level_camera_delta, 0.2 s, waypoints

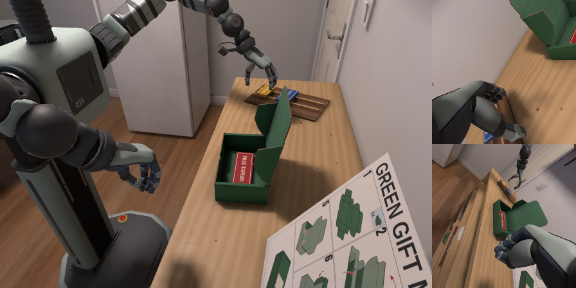R -151 368 370, 8 100 -3, 73 -4 69, 0, tips 11 36 103, 18 42 105, 4 43 105, -11 42 102. L 129 394 844, 2 100 -1, -90 2 44, 68, tips 12 1 104, 17 -80 105, 3 -80 106, -10 -80 102. Base. Camera 1399, -2 60 80, 100 4 0

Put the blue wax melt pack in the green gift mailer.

R500500500500500500500t500502499i500498499m499499500r500501500 L542493552500515501501t500500500i500500500m500500500r500499500 B501501500
